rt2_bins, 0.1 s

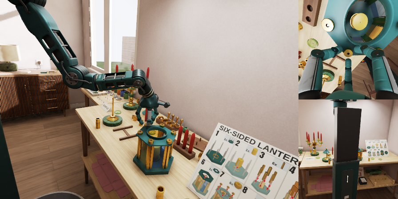R 439 -338 175, 0 0 -100, -98 18 0, 36, tips 0 -26 152, 23 13 153, -23 13 153. Base. Camera -92 -797 544, 72 62 -33, 67 -73 9

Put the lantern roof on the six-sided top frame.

0 128 128 133 128 128 128 193 128 128 128 128 128 128 128 128 128 128 128 128
